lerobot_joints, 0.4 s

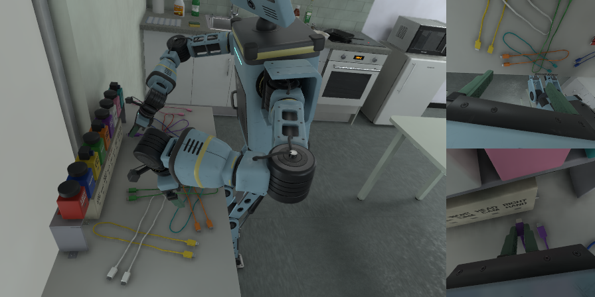R joints 88 19 -108 91 -138 65 -90, 528 -66 48, 50 0 -87, 1 -100 0, 15. L joints 94 82 -89 109 -70 92 -153, 317 401 203, -32 -29 -90, 5 -96 29, 110. Torso joints 497. Base. Camera 329 965 798, -17 -77 -62, -99 11 13
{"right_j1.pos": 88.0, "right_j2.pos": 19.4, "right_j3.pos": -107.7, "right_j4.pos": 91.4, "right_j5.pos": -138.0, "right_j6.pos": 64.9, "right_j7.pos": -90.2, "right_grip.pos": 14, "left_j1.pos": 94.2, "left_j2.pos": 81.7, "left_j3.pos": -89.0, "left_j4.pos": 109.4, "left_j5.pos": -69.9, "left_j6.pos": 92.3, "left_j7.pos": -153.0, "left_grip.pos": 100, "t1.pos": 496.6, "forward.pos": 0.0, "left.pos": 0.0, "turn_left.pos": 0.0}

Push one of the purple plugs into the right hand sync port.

{"right_j1.pos": 88.1, "right_j2.pos": 18.8, "right_j3.pos": -107.4, "right_j4.pos": 88.5, "right_j5.pos": -137.5, "right_j6.pos": 63.6, "right_j7.pos": -91.4, "right_grip.pos": 0, "left_j1.pos": 94.2, "left_j2.pos": 81.7, "left_j3.pos": -89.0, "left_j4.pos": 109.4, "left_j5.pos": -69.9, "left_j6.pos": 92.3, "left_j7.pos": -153.1, "left_grip.pos": 100, "t1.pos": 496.6, "forward.pos": 0.0, "left.pos": 0.0, "turn_left.pos": 0.0}
